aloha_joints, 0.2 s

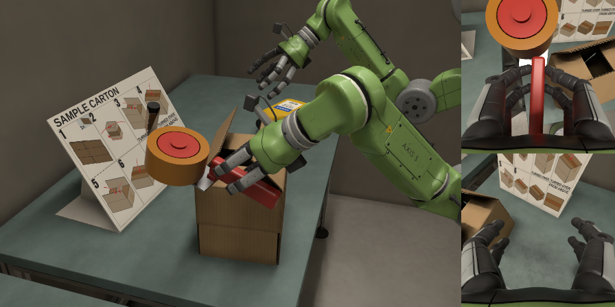R joints 20 -20 64 92 67 -117 103, 563 -243 260, 70 25 -67, 34 -94 0, 109, tips 18 -63 147, 18 62 147, -18 62 147, -18 -62 147. L joints 19 -21 67 90 67 -115 102, 564 240 261, 70 -26 -67, -34 -94 0, 15, tips 18 15 145, 18 -16 145, -18 -16 145, -18 15 145. Torso joints 662. Base. Camera 452 887 651, 15 -87 -47, -99 -17 -1
[0.336, -0.372, 1.161, 1.571, 1.164, -2.013, 1.777, 0.12, 0.018, 0.015, 0.145, 0.018, -0.016, 0.145, -0.018, -0.016, 0.145, -0.018, 0.015, 0.145, 0.344, -0.342, 1.114, 1.605, 1.177, -2.036, 1.792, 0.86, 0.018, -0.063, 0.147, 0.018, 0.062, 0.147, -0.018, 0.062, 0.147, -0.018, -0.062, 0.147, 0.662, 0.000, 0.000, 0.000]

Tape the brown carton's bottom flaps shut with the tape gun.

[0.339, -0.376, 1.156, 1.582, 1.162, -2.001, 1.768, 0.00, 0.018, -0.013, 0.130, 0.018, 0.025, 0.118, -0.018, 0.025, 0.119, -0.018, -0.022, 0.123, 0.344, -0.342, 1.113, 1.605, 1.177, -2.035, 1.791, 0.87, 0.018, -0.063, 0.147, 0.018, 0.062, 0.147, -0.018, 0.063, 0.146, -0.018, -0.062, 0.147, 0.662, 0.000, 0.000, 0.000]
